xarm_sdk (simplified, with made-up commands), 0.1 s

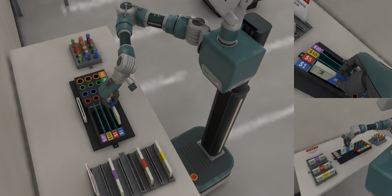R 507 -158 131, -8 1 -100, 99 -14 -8, 6, tips 15 36 124, 24 57 126, 7 58 125, -10 43 56, -22 42 51. Base. Camera 784 588 1179, -32 -52 -79, -86 51 1
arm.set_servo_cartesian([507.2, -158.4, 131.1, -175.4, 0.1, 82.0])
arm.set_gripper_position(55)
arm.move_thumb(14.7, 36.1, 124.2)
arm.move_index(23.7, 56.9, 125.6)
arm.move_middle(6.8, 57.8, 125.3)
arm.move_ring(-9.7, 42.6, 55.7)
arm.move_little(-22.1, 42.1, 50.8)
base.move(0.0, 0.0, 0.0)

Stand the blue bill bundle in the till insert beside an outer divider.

arm.set_servo_cartesian([509.7, -157.6, 125.9, -176.4, 0.0, 80.5])
arm.set_gripper_position(0)
arm.move_thumb(16.7, 50.5, 119.9)
arm.move_index(22.1, 49.0, 122.7)
arm.move_middle(6.3, 51.4, 123.2)
arm.move_ring(-9.9, 42.1, 55.9)
arm.move_little(-21.8, 42.2, 50.7)
base.move(-0.1, -0.2, 0.0)
